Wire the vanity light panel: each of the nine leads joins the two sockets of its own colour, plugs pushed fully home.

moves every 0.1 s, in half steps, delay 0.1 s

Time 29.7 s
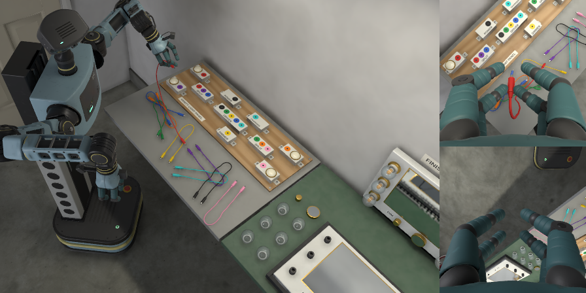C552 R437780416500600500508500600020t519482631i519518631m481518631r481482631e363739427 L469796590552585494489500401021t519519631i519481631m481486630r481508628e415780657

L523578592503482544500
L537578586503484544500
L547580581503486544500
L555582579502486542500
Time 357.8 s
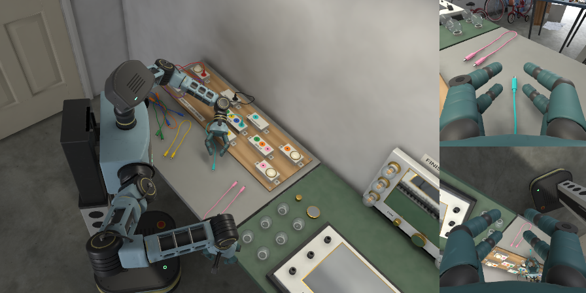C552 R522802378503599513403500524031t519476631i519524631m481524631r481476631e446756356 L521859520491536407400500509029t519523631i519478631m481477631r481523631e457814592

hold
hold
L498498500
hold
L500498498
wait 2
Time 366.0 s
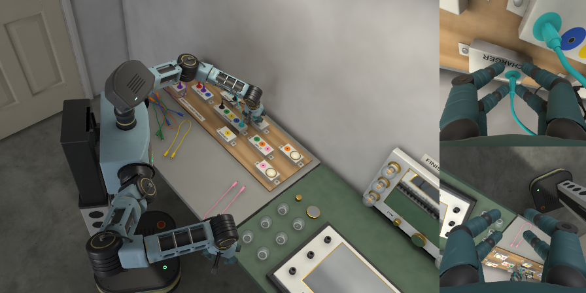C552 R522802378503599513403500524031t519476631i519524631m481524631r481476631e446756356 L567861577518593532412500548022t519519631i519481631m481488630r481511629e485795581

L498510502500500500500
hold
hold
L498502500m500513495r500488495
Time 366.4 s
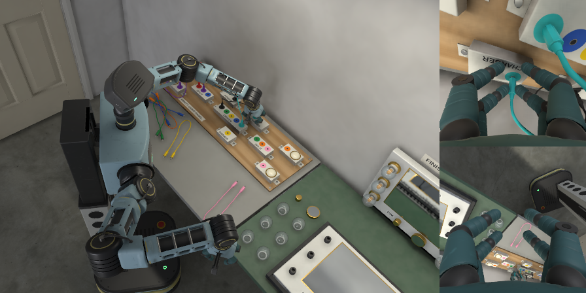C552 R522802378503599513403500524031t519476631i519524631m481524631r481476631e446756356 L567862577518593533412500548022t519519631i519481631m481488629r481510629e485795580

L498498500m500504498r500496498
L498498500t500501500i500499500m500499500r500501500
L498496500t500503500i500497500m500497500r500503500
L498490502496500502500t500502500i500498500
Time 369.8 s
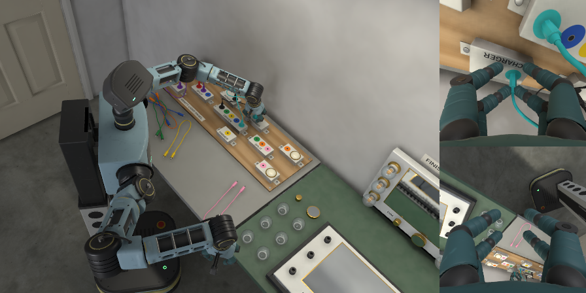C552 R522802378503599513403500524031t519476631i519524631m481524631r481476631e446755356 L567861578516595527412501547026t519521631i519479631m481492626r481509626e486794579

L498514502
L498502502
L498492500
L498486500
L496486500
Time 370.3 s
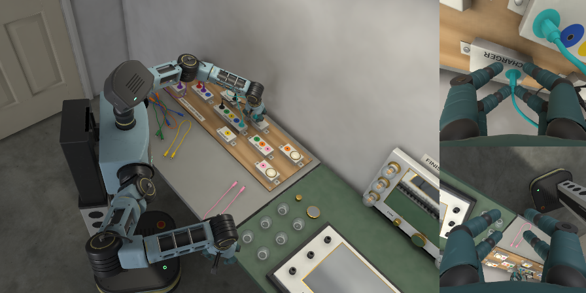C552 R522802378503599513403500524031t519476631i519524631m481524631r481476631e446756356 L567860578515595526412500548026t519521631i519479631m481492627r481509627e485794580

hold
hold
hold
hold
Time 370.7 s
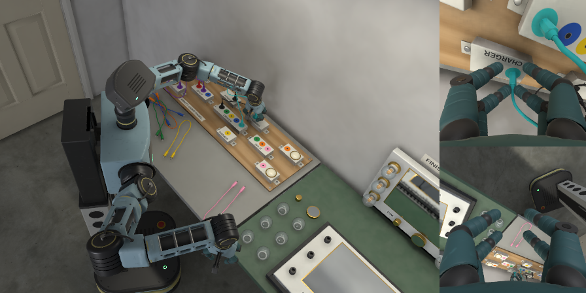C552 R522801378503599513403500524031t519476631i519524631m481524631r481476631e445756356 L567860578514596525412500548026t519521631i519479631m481491628r481509628e485794580

hold
hold
L498490498
L498488498
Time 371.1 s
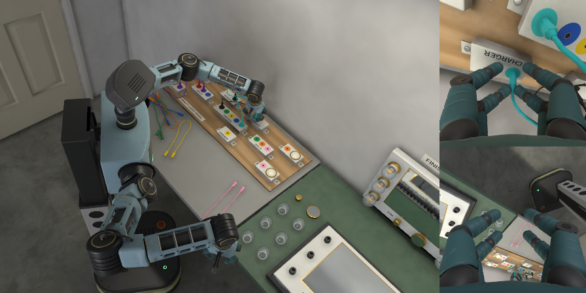C552 R522801378503599513403500524031t519476631i519524631m481524631r481476631e445755356 L567860578514596525412500548026t519521631i519479631m481491628r481509628e485794580

hold
hold
hold
hold
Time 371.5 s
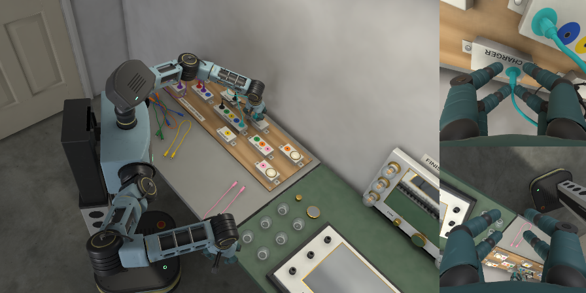C552 R522801378503599513403500524031t519476631i519524631m481524631r481476631e445755356 L567859578514596525412500548026t519521631i519479631m481491628r481509628e485793580

L496488498
L496484498
L496478498
L496478500
L498480502
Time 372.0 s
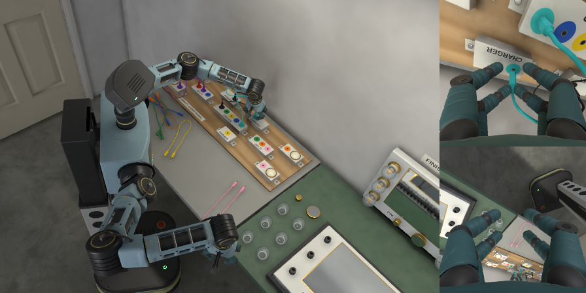C552 R522801378503599513403500524031t519476631i519524631m481524631r481476631e445755356 L567856578514596526412501548026t519521631i519479631m481491628r481509628e485792581

L498482502
L498484502
L496488500
hold
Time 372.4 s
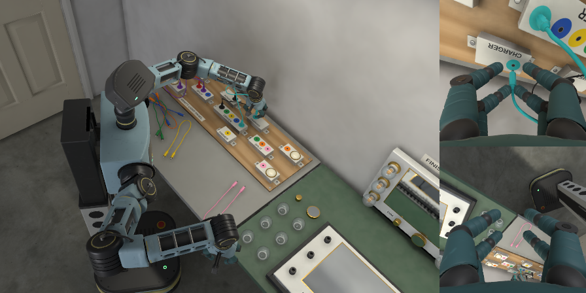C552 R522802378503599513403500524031t519476631i519524631m481524631r481476631e446755356 L567853578514596526412500548026t519521631i519479631m481491628r481509628e485791581

L498496500
hold
hold
hold
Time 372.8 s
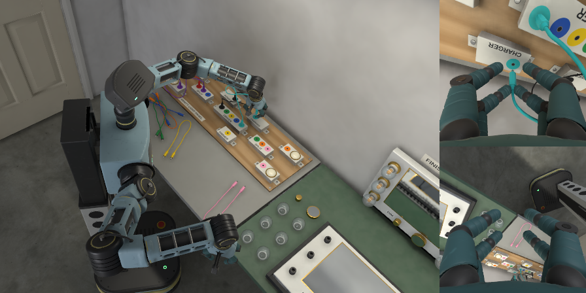C552 R522802378503599513403500524031t519476631i519524631m481524631r481476631e446755356 L567853578514596526412500548026t519521631i519479631m481491628r481509628e485791581

L496504498
L494508498
L494512496
L494512498
L496514500
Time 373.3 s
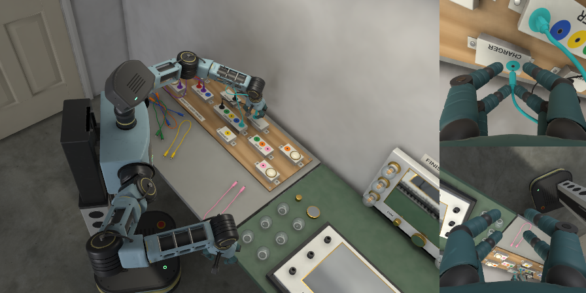C552 R522802378503599513403500524031t519476631i519524631m481524631r481476631e446755356 L567854577514596526412500548026t519521631i519479631m481491628r481509628e485792581

L498514502
L498512504
L500510504
L500506506
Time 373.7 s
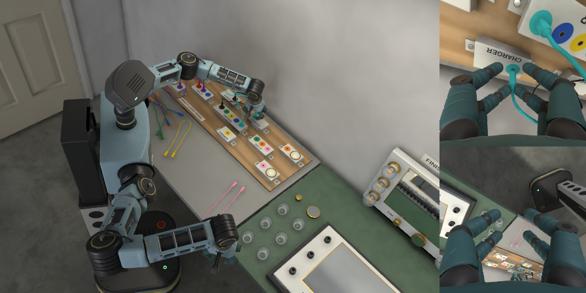C552 R522802378503599513403500524031t519476631i519524631m481524631r481476631e446755356 L566856577514596526412500548026t519521631i519479631m481491628r481509628e485793581

L500506506
L500506502
L498508500
L498512498
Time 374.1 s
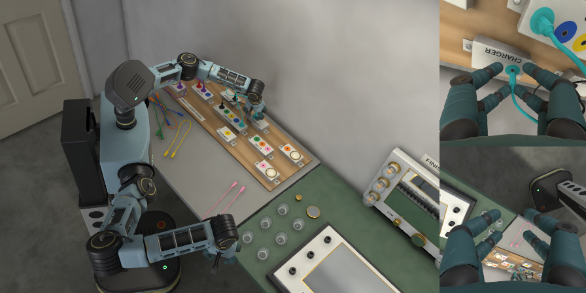C552 R522802378503599513403500524031t519476631i519524631m481524631r481476631e446755356 L567858578514596526412500548026t519521631i519479631m481491628r481509628e485793580

L498514500
L498512502
L498510502
hold
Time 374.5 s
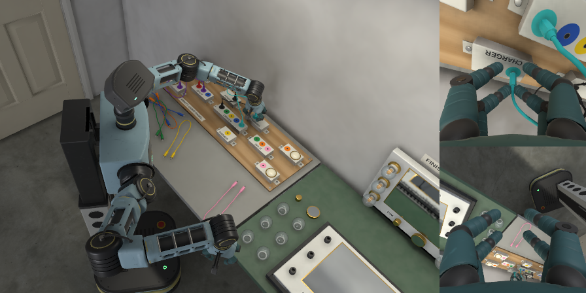C552 R522802378503599513403500524031t519476631i519524631m481524631r481476631e446755356 L567859578515596526412500548026t519521631i519479631m481492628r481509628e485794580

hold
hold
L498508504
L498510506
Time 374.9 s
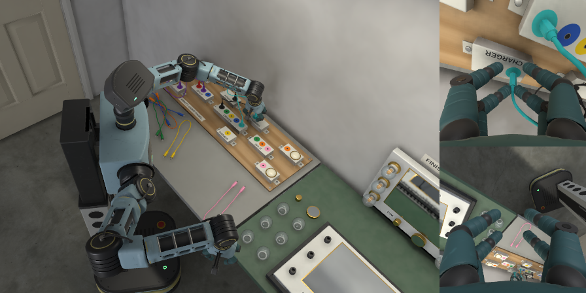C552 R522802378503599513403500524031t519476631i519524631m481524631r481476631e446756356 L567859578515595526412501548026t519521631i519479631m481492628r481509628e485794580

L498516506
L498520506
L498524504
L498524504
